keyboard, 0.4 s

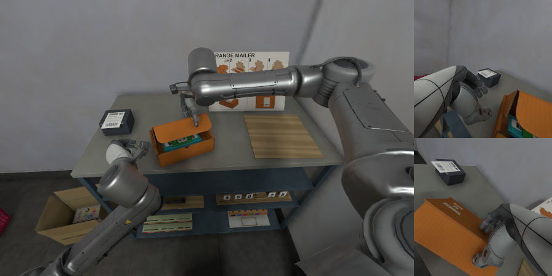R -60 400 526, 6 99 -13, -42 14 90, 59, tips 12 10 134, 25 85 136, 7 85 136, -11 86 132. L -236 433 406, 20 64 75, 91 16 -38, 34, tips 14 -25 134, 25 -76 135, 7 -76 135, -11 -76 131. Base. Head -19 44. Camera 1404, 0 69 72, 100 0 0

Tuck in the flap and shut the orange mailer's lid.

R> d2 f12 s1 i13 e1 j6 x12 thumb 1 9 0 index 0 -2 0 middle 0 -1 0 ring 0 -5 0 L> a30 r7 w13 k12 e11
